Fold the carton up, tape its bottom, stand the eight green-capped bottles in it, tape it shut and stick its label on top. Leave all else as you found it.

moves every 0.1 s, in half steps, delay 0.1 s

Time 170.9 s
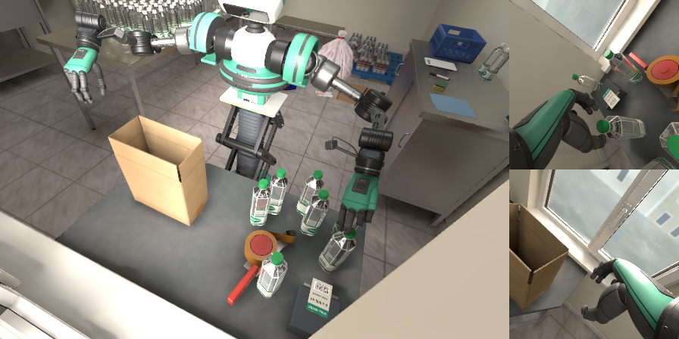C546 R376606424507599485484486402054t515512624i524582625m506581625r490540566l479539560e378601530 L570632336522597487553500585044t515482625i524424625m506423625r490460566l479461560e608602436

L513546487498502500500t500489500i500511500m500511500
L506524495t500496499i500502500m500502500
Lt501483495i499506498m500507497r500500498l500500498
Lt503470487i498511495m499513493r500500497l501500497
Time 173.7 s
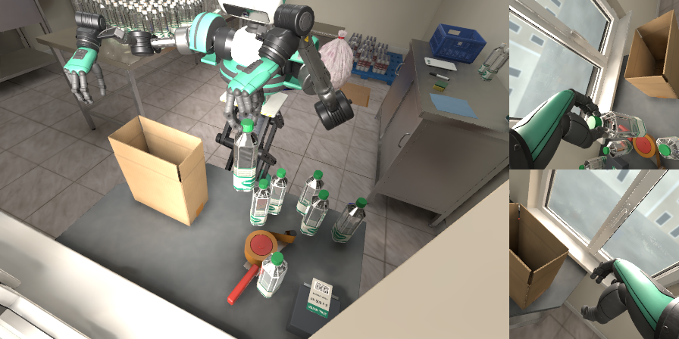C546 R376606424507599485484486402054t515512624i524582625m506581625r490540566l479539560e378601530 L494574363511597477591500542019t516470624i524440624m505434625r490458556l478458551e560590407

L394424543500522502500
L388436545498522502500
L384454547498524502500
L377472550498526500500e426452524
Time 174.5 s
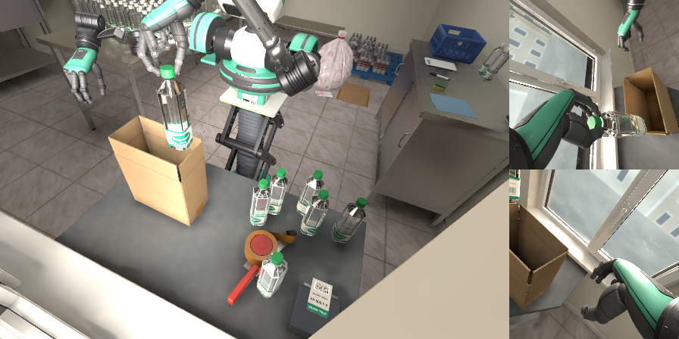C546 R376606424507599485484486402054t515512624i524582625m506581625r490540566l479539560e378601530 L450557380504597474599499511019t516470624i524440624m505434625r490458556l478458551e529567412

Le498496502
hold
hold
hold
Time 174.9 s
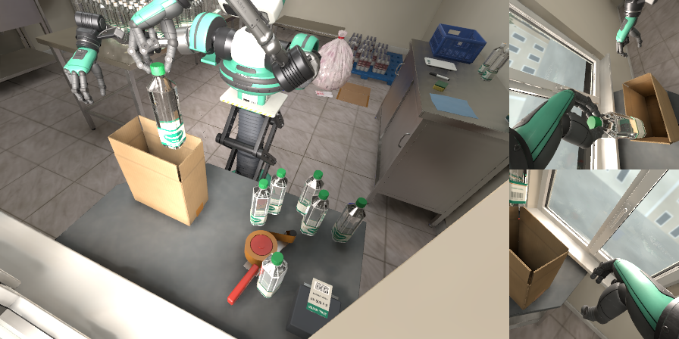C546 R376606424507599485484486402054t515512624i524582625m506581625r490540566l479539560e378600530 L446557382503597474600500509019t516470624i523439624m505434625r490457556l478458551e527566413

L500496502t500470487i498511496m501520490
hold
hold
hold
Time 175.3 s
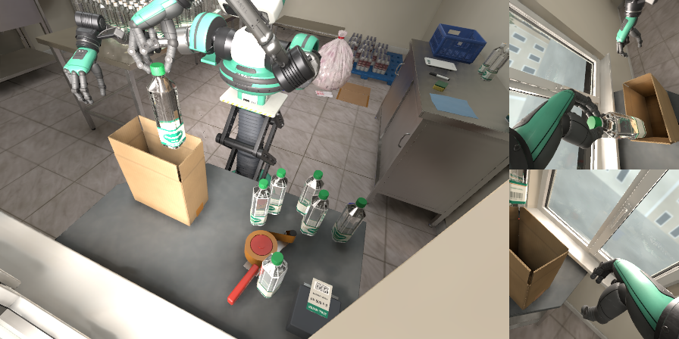C546 R376606424507599485484486402054t515512624i524582625m506581625r490540566l479539560e378600530 L446557382502597474600500509019t515470624i523439624m506433625r490457556l478458551e527566413

L506522502498502502500
L510548501498504504500
L512566497500504504500
L513566491500504504500
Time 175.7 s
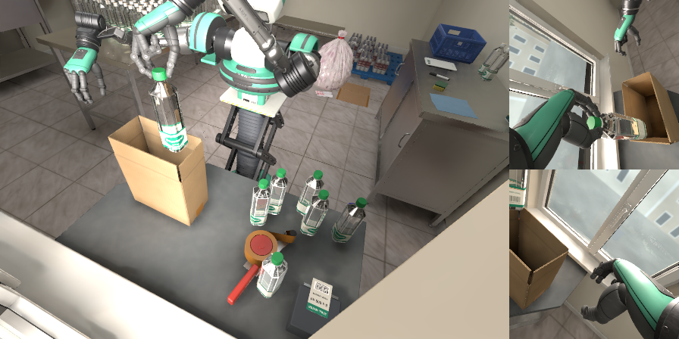C546 R376606424507599485484486402054t515512624i524582625m506581625r490540566l479539560e378600530 L447561382501596473600501508019t514470624i523440624m507433625r490457556l478458551e530570411

L511566489
L509566485
L507564483
L505568482t503470488i498510497
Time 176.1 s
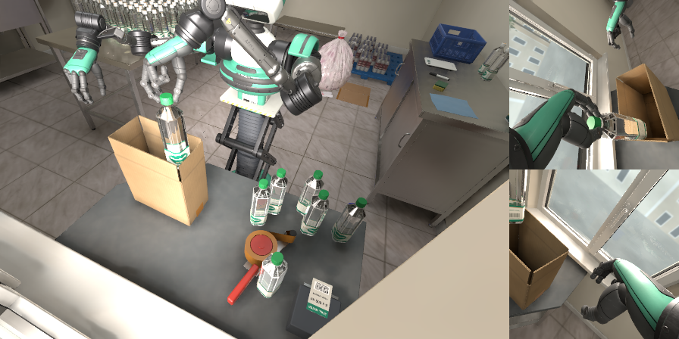C546 R376606424507599485484486402054t515512624i524582625m506581625r490540566l479539560e378600530 L449575379499596473600503506019t514470624i523440624m507433625r490457556l478458551e536582408

L505576488
L504584494e530552498
L502590498e530552500
L502590500e528550502
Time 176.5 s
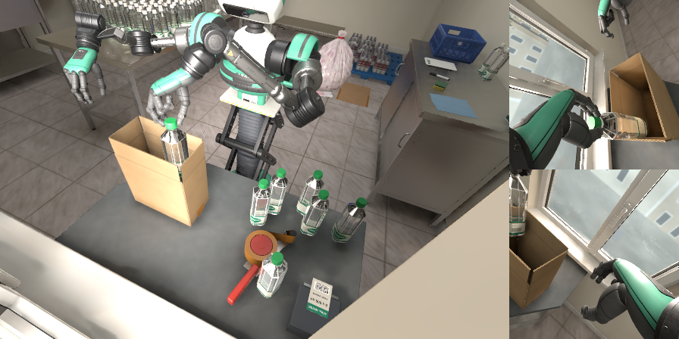C546 R376606424507599485484486402054t515512624i524582625m506581625r490540566l479539560e378600530 L449591376499596473600503506019t514471624i523440624m507433625r490457556l478458551e541592407

L502592502t503471489i498508497m499519491e526550504
L502590504t504472489e526548506
L499590508498502500500
L499590510496502500500
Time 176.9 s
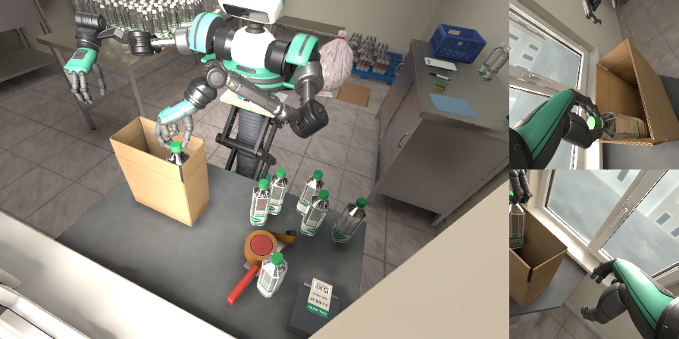C546 R376606424507599485484486402054t515512624i524582625m506581625r490540566l479539560e378601530 L450610376499596473600503506019t514471624i523440624m507433625r490457556l478458551e546602408

L499590512494500500500
L501586512494500500500
L501572510
L501554506498500500500
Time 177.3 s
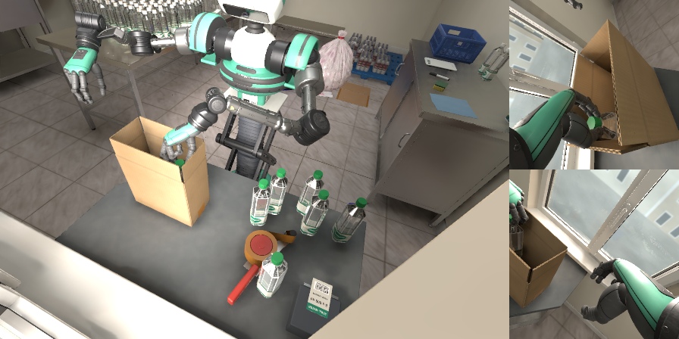C546 R376606424507599485484486402054t515512624i524582625m506581625r490540566l479539560e378601530 L449629378499596470600503505019t515471624i523440624m507433625r490457556l478458551e551611410

L502538502
L500526502
L500514502
Lt504471489m498520490
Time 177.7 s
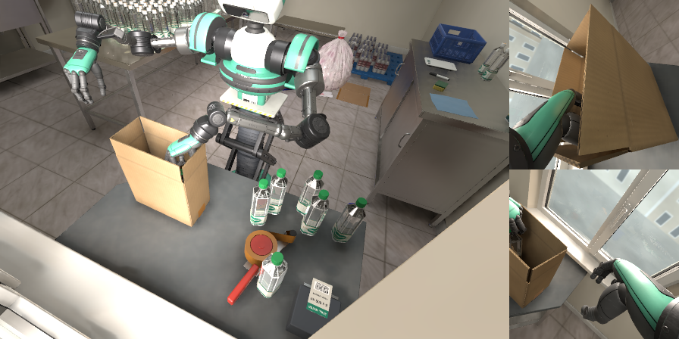C546 R376606424507599485484486402054t515512624i524582625m506581625r490540566l479539560e378601530 L449638378499595470600503505019t515471624i523440624m507433625r490457556l478458551e552616412

hold
Lt504470488
hold
L500502500t502484495i500504498m501511495
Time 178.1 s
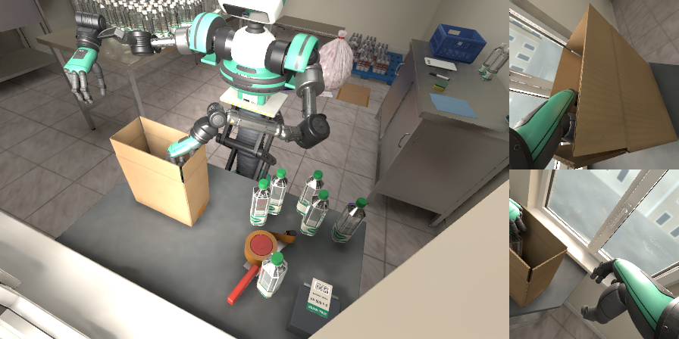C546 R376606424507599485484486402054t515512624i524582625m506581625r490540566l479539560e378600530 L449639379499595470600503505019t515470624i523440624m505434625r490457556l478458551e552616412

Lt500501500i500501500m501500500
Li500499500m500499500
Lt500501500i499498500m500499500
Lt500502500i500497500m500498500
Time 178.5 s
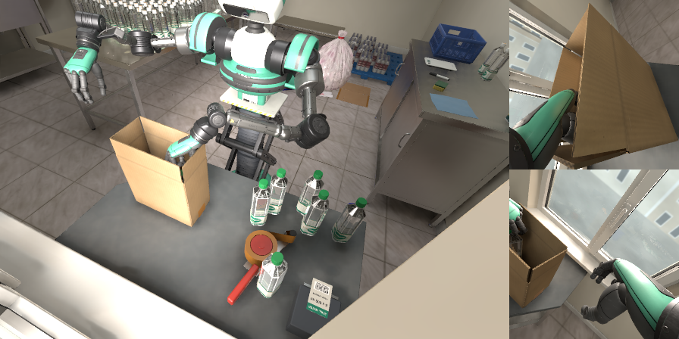C546 R376606424507599485484486402054t515512624i524582625m506581625r490540566l479539560e378601530 L449639379499595470600503505021t514472624i523440624m505432625r490457556l478458551e552616412

L502500500t500503500i500496500m500498500
Lt500509500i501490501m500492500r500501502l500501503
Lt501516500i501485501m500487500r500502506
Lt501518500i501485501m501489500r500501505l501502506
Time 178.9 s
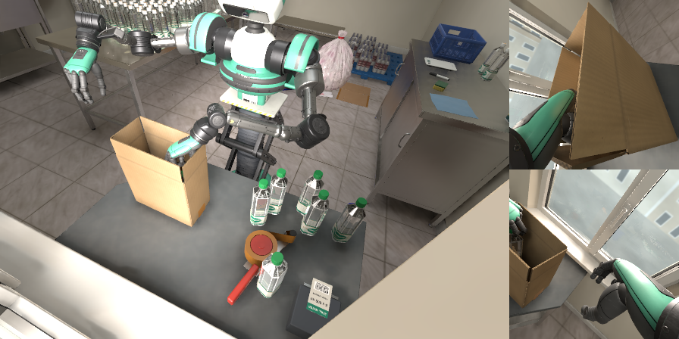C546 R376606424507599485484486402054t515512624i524582625m506581625r490540566l479539560e378601530 L449639379499595470600503505028t514475624i523434624m505429626r490457556l478459551e552616412

Lt501516500m501495500r500501503l500501503
Lr500500502
Lr500500502l500500502
Li500499500r500500502
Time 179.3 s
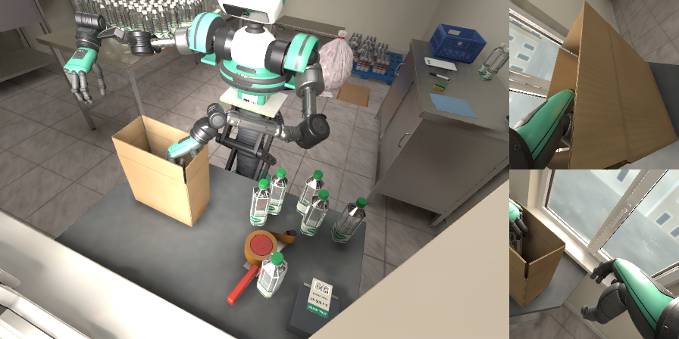C546 R376606424507599485484486402054t515512624i524582625m506581625r490540566l479539560e378601530 L449639378499595470600503505059t516493624i524419625m506419626r490459562l478460556e552616412

Lt500501500r500500502
L500498502t499500500r500500502l501500502
L500496502t499499500
L496480506t499498500
L493456511t499498500r500501501
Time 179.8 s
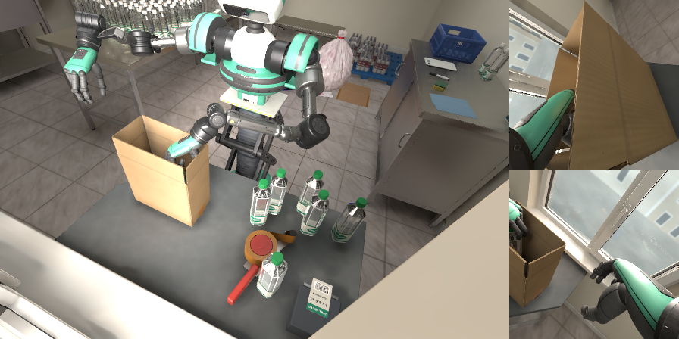C546 R376606424507599485484486402054t515512624i524582625m506581625r490540566l479539560e378601530 L449639379499595470600503505059t516492624i524419625m506419626r490459565l479461559e552616412

R519498494500496502500 L491428517t499498500
R552494480500488504500 L490406521t499498500
R587492465501480508500 L493392517
R612490455501474510500 L499386510e475440484
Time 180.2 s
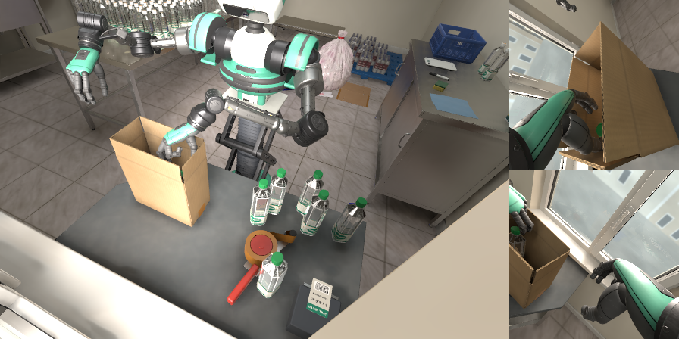C546 R380605423506599485488486402054t515512624i524582625m506581625r490540566l479539560e378602528 L447627382499595470600503505056t515489624i524419625m506419626r490460566l479461559e549611410

R627488450499470510500 L517388509t500499500
R633486451499468510500 L543394518502498498500
R633486451499468510500 L570404528
R633486451499468510500 L588410533504496496500
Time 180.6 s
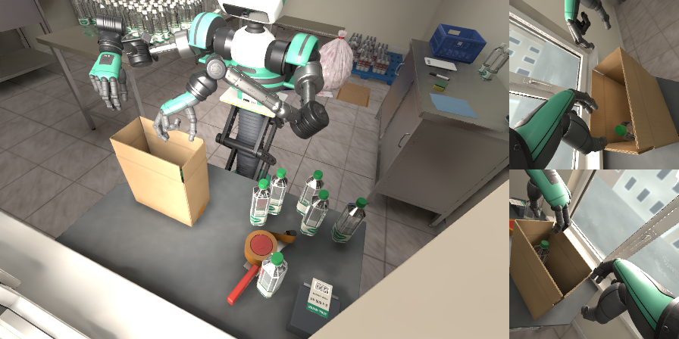C546 R403603413502599486508486401054t515512624i524582625m506581625r490540566l479539560e380605512 L451605384499595470600502506055t515488624i524419625m506419626r490460566l479461559e547601407

R633488451499468510500 L599416536504496496500
R631490451499468510500 L601418536504496496500
R631496451499470510500 L603426535504496496500
R631504451499470510500 L610434527506494497500e564468507
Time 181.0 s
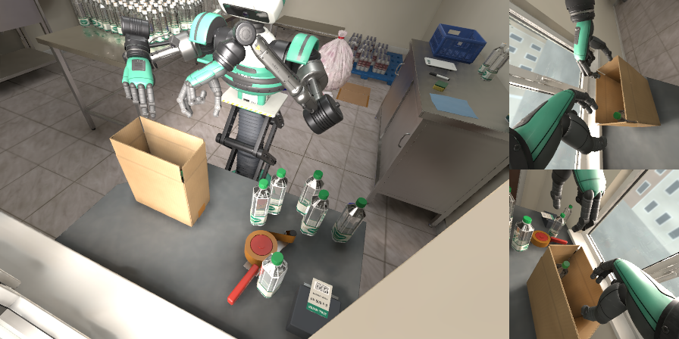C546 R430601404498599486531487406054t515512624i524582625m506581625r490540566l479539560e387605491 L469588391502596472600501508055t515488624i524419625m506419626r490460566l479461559e557595407

R631514451497468510500 L619448516506494495500e587464515
R628524452497468510500 L628462505506494495500e598472524
R626534452497470510500 L631478495508494495500e605480535
R624538452499470510500 L632490487508494495500e610488547
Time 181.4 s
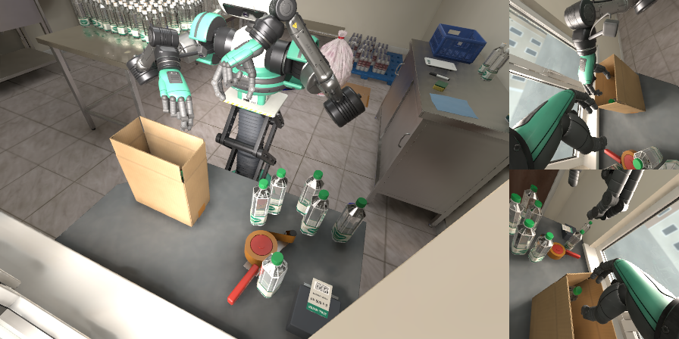C546 R455603394494599484551490415054t515512624i524582625m506581625r490540566l479539560e398604474 L492577395505597475599498512055t515488624i524419625m506419626r490460566l479461559e572589409

R624542452499470510500 L632498483508494495500e606496555
R624542454497470510500 L632500481506494495500e592498558
R624542454497470510500 L630508479508492495500
R622542454497470508500 L627520474506492495500
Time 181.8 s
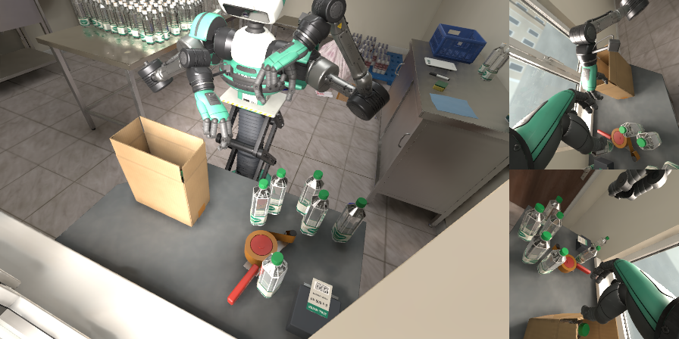C546 R480611385490598482568494427054t515512624i524582625m506581625r490540566l479539560e414603462 L518576392509598480599495516055t515488624i524419625m506419626r490460566l479461559e593587420

R622544454499470508500e592470459 L615542465506494495500
R624544454499470508500e591442463 L600566458506496495500
R602546460497476508500e576440474 L580588452504496496500
R562556473498486504500e547464488 L562602449504496496500
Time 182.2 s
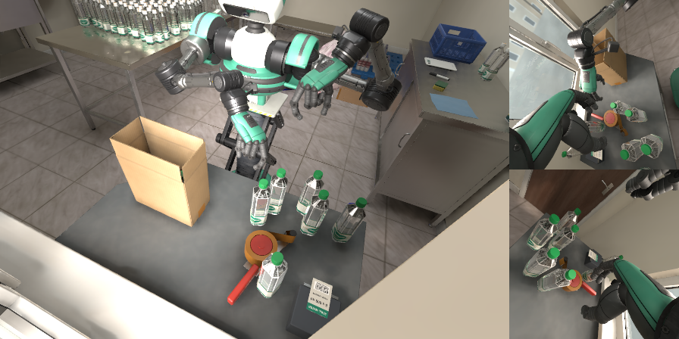C546 R505620376487597480582499443054t515512624i524582625m506581625r490540566l479539560e433596454 L542584386512598485598491519055t515488624i524419625m506419626r490460566l479461559e609587435

R525550486498494500500e516488497 L550608448502496496500
R502528494e500498500 L544610447502496496500
R496508498 L544610447502496496500
L546610448502496498500
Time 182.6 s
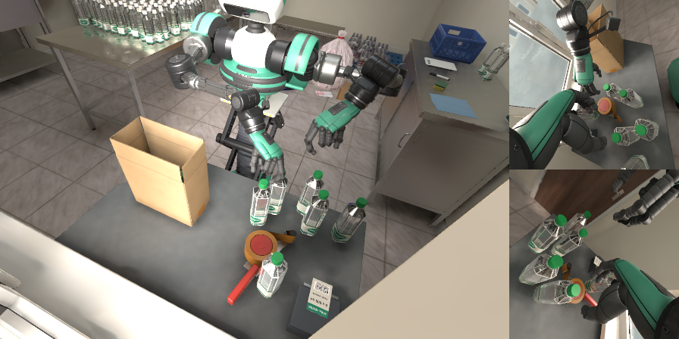C546 R514629372486597478586501449054t515512624i524582625m506581625r490540566l479539560e440592452 L553605375515598488597488522055t515488624i524419625m506419626r490460566l479461559e616582447

L540602459
L526588474500498498500
L511562491
L500530498
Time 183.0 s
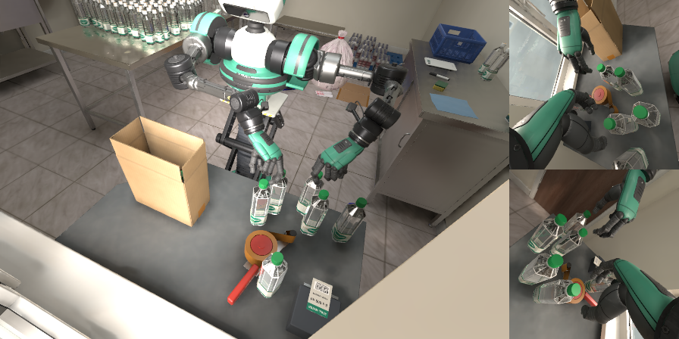C546 R514629372487597478586500449054t515512624i524582625m506581625r490540566l479539560e439592452 L561625367516598490596486523055t515488624i524419625m506419626r490460566l479461559e616582447

L498506502
hold
hold
R506524504500496500500t500503500i500497500m500497500e494498501
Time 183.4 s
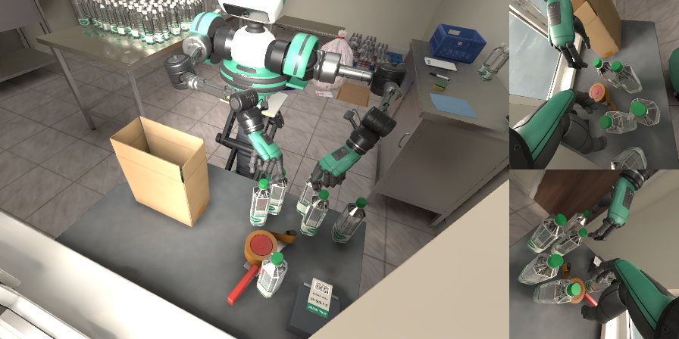C546 R513629372487597478586500449054t515512624i524582625m506581625r490540566l479539560e439592452 L561629367517598490596486524055t515488624i524419625m506419626r490460566l479461559e616582448

R511548511500494500500t500509500i500492500m500491500e492494501
R513562515500492500500t500512500i500488500m500488500e492498501
R513556515500492500500t500511500i500488500m500488500e496508502
R509538511t500510500i500489500m500488500
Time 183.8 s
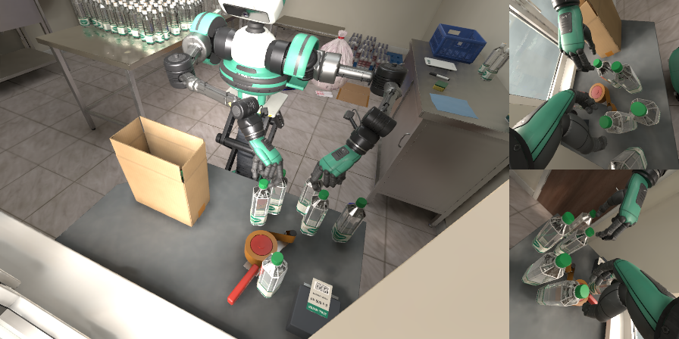C546 R515637374487597478588500452039t515519624i524574625m506573626r490540566l479539560e438591452 L561629367517598490596486524055t515488624i524419625m506419626r490460566l479461559e616582448

Rt500510500i500490500m500495500
Rt500498500i500496500m500497500
Rt500502499i500501500m500497499
Rt502516495i499495498m500491496r500500498l500500499
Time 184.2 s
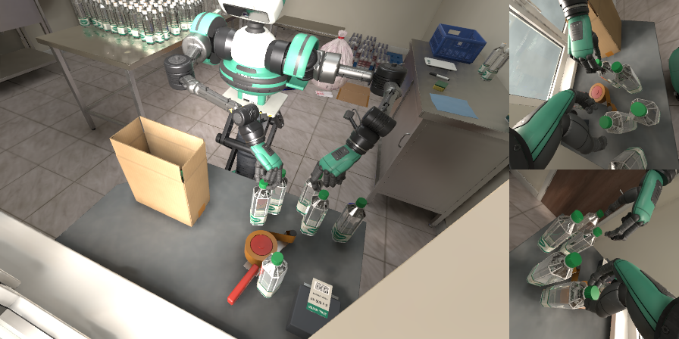C546 R516641375488597477589500454024t515525625i524564626m506565626r490540566l479539560e438593452 L561629367517598490596486524055t515488624i524419625m506419626r490460566l479461559e616582448

Rt503531489i498488495m500486493r500500497l500500497
Rt503531489i498487495m500485493
Rt502527491i498489496m499486494r500500497l501500497
Rm499486494r500500497
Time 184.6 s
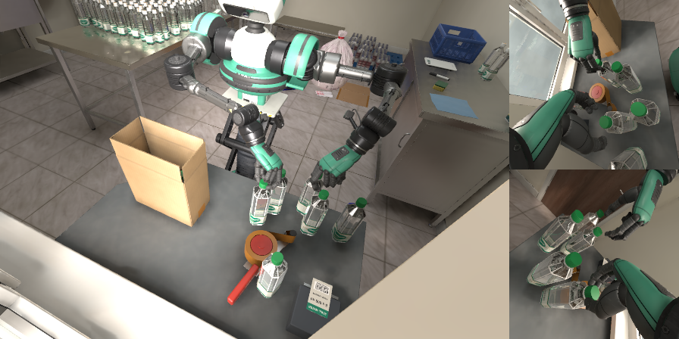C546 R516641375488597478589500454021t515527624i524562624m507564625r490540564l479539557e438593452 L561629367517598490596486524055t515488624i524419625m506419626r490460566l479461559e616582448

R500494500t503528490l501501498
R498470502i498488496r500500497l500500498
R494440501t503529489m500485493l500500498
R478406504498502500500t502532487i498486495m500483492r500501497l500500498e478452502
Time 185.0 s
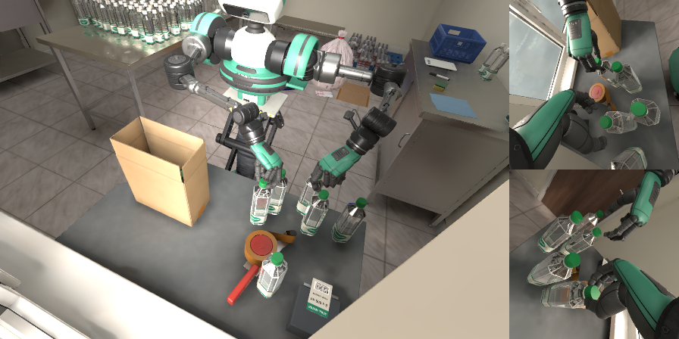C546 R516639375488597478589501454021t516527624i523563625m506564625r490540560l479540554e438592452 L561629366517598490596486524055t515488624i524419625m506419626r490460566l479461559e616582448

R459386509500506502500t503535485i498484494m499481491l500501498e467430507
R445374510500508502500t503536485i498483494r500501498l500501498e463412513
R443376511502508502500r500501498e466412519
R441378509502508502500t502534486l500501499e470420522
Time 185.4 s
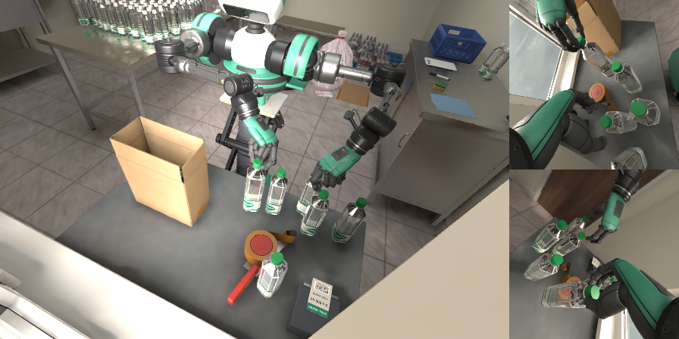C546 R508617376486596478587501451020t516528624i524563625m504564625r490541558l478541552e432580453 L561629367517598490596486524055t515488624i524419625m506419626r490460566l479461559e616582448

R443380511502508502500e476436522
R441380509502508502500t501532486i497485494m501482491r499501499l500501499e482446521
R441380511502508502500e488450519
R441380511502508502500t501531488i497486495m501483492r500502499e494446522
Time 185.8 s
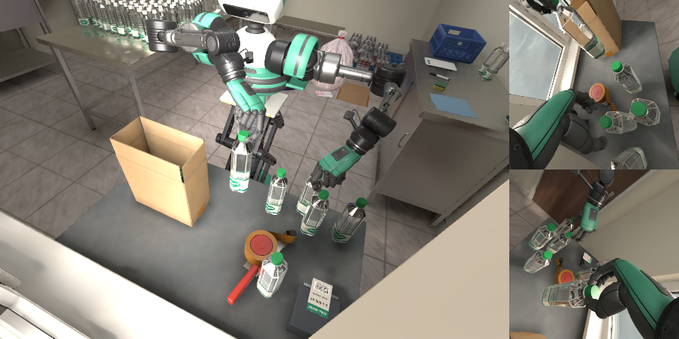C546 R496594378483597480584503446020t516528624i524562625m504564625r490542556l478542551e427567458 L561629366517598490596486524055t515488624i524419625m506419626r490460566l479461559e616582448

R441382511502510504500
R437384513500510504500t501531488r500501500
R428394516500510502500t500530488m501483492
R412410521500512500500i498486495
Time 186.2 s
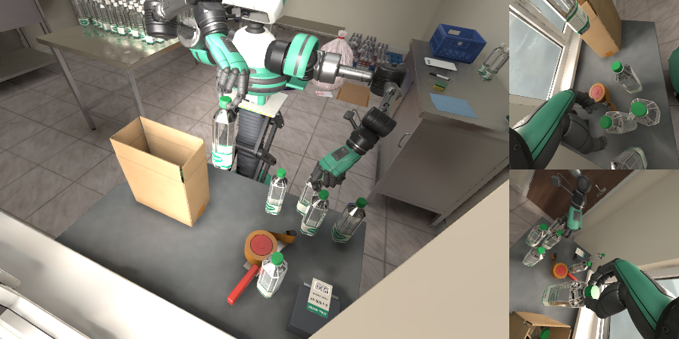C546 R482569380480596481580505440020t516528624i523562625m505564626r490543556l478542551e425555463 L561629367517598490596486524055t515488624i524419625m506419626r490460566l479461559e616582448

R398426526500514500500e459472537
R383448528500516500500t500529489i498487495e443490537
R377466532500516500500e432502541
R375480534498516498500e426512542
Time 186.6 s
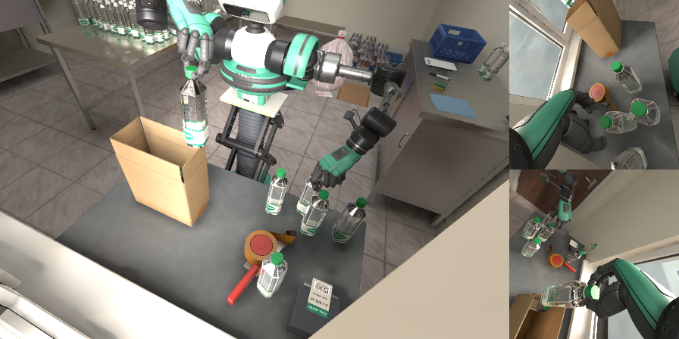C546 R463559384479596483574504433020t515528624i524562625m505564626r490543556l478542551e418552468 L561629367517598490596486524055t515488624i524419625m506419626r490460566l479461559e616582448

R377482536498516498500i498488496m500484493e430510548
R377484536498516498500e438510547
R377482536498516498500t500528490e446508548
R377482534498516498500e452508548
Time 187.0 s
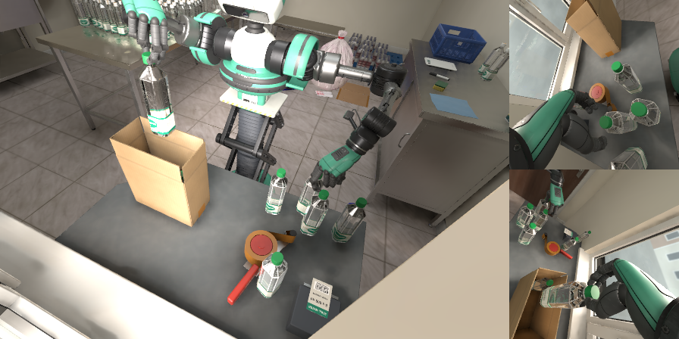C546 R434556392479596484565501424021t515528624i524562625m506564626r490543556l478542551e401555480 L561629367517598490596486524055t515488624i524419625m506419626r490460566l479461559e616582448

R383484534500516498500e460508545
R408496526500514500500t501527490i497489496e469508536
R436512519500510500500
R471512510
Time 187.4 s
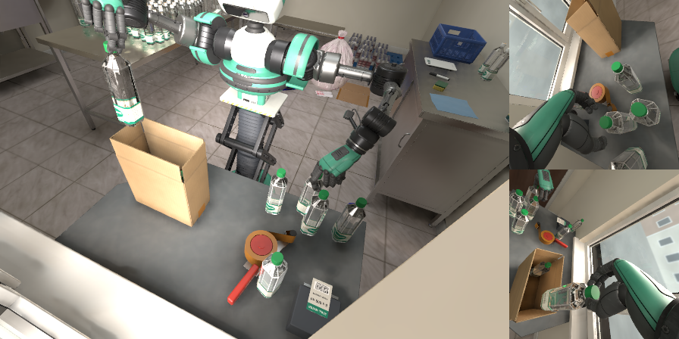C546 R416555397479597485558500419021t514528624i524562625m506564626r490543556l478542551e395556486 L561629367517598490596486524055t515488624i524419625m506419626r490460566l479461559e616582448

R492502503t503528490i498488496m500483492
R504496500t503529489
hold
hold
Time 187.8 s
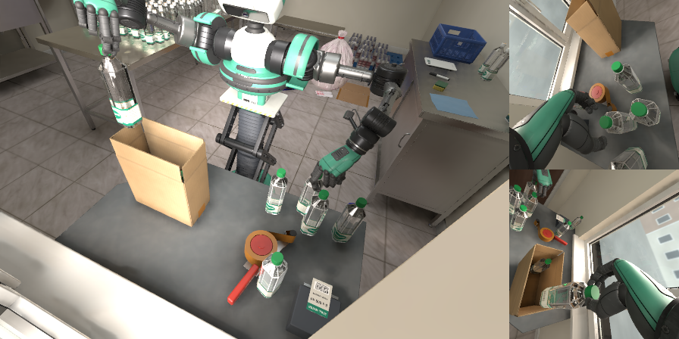C546 R414557397479597485557500418021t514527624i524562625m507564626r490543556l478542551e393558488 L561629367517598490596486524055t515488624i524419625m506419626r490460566l479461559e616582448

hold
hold
R502494502
Rt503528490
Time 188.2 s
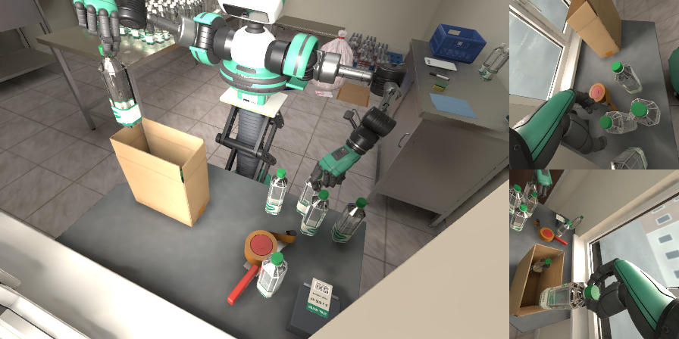C546 R414557397479597485557500418021t514527624i524562625m507565626r490543556l478542551e393558488 L561629367517598490596486524055t515488624i524419625m506419626r490460566l479461559e616582448

hold
hold
R496522502498502500500
R490548501496506498500
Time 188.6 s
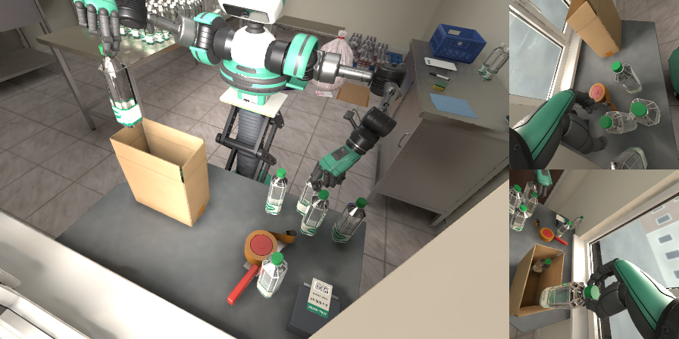C546 R414556397479597485557500418021t515527624i524562625m507564626r490543556l478542551e393558488 L561629367517598490596486524055t515488624i524419625m506419626r490460566l479461559e616582448

R484566501494508498500
R482564499494506498500
R482564497
R485564493e482528519
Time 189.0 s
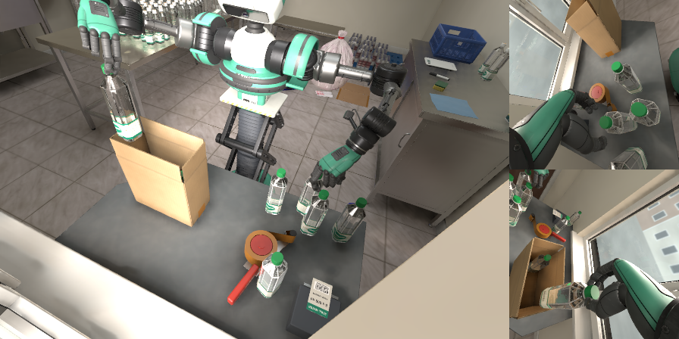C546 R411570397480596483554496416021t515527624i524562625m507564626r490543556l478542551e387565493 L561629367517598490596486524055t515488624i524419625m506419626r490460566l479461559e616582448

R485564491e484528519
R485568493e487526513
R488576495e485534517
R492586499e484534521
